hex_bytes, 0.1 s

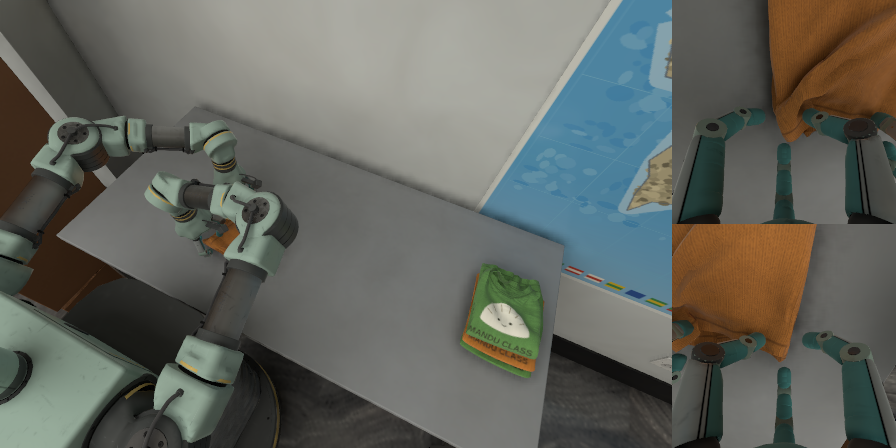R -330 848 476, 7 100 6, -75 9 -65, 49, tips 0 -33 146, 28 16 147, -28 16 147. L -270 848 607, 1 100 -8, 14 -8 -99, 49, tips 0 33 146, 28 -17 146, -28 -16 146. Base. Camera 888, 2 85 53, 100 -3 0

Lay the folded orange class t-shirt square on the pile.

8078088138058057EBA848008008008008008008008008007FF7FF813800800800A7D800800800800800800800800800800800800
